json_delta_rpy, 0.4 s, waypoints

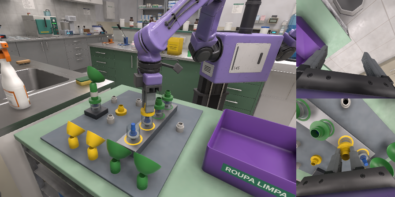R 359 -565 116, 0 0 -100, 99 11 0, 25. L 423 18 282, 0 0 -100, 0 100 0, 94. Base. Camera 810 -666 371, -88 19 -44, 20 98 4

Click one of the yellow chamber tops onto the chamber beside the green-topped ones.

{"right": {"position": {"x": -0.2, "y": 2.4, "z": -7.4}, "rotation": {"roll": -5.0, "pitch": -0.5, "yaw": 0.1}, "grip": 0.01}, "left": {"position": {"x": -0.1, "y": 0.2, "z": 0.0}}, "base": {"forward": 0.1, "left": 0.0, "turn_left": 0.0}}
